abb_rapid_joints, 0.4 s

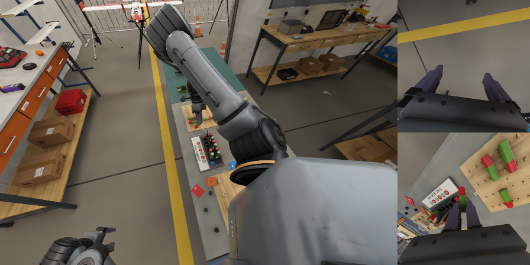R joints 126 33 118 105 44 37 -39, 201 -581 104, -14 33 -93, -13 -94 -31, 17. L joints 28 -8 -29 79 22 -108 9, 534 30 20, 0 0 -100, 0 100 0, 94. Torso joints 444. Base. Head -85 55. Camera 166 -72 716, 5 -57 -82, -100 -8 0
T_ROB_R: MoveAbsJ [125.6,32.8,118.4,104.9,44.3,37.2,-38.9], vmax, fine, tool0;
T_ROB_R: g_MoveTo 16.8;
T_ROB_L: MoveAbsJ [27.6,-8.2,-29.0,78.6,21.8,-107.9,8.5], vmax, fine, tool0;
T_ROB_L: g_MoveTo 94.0;
Set_torso [443.8];
Set_base [0.0,0.0,0.0];
Set_head [-85.3,55.2];

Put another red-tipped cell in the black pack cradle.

T_ROB_R: MoveAbsJ [122.0,21.0,122.6,113.6,38.5,41.4,-27.1], vmax, fine, tool0;
T_ROB_R: g_MoveTo 0.0;
T_ROB_L: MoveAbsJ [27.6,-8.2,-28.9,78.7,21.8,-107.9,8.5], vmax, fine, tool0;
Set_base [0.0,-0.1,0.0];
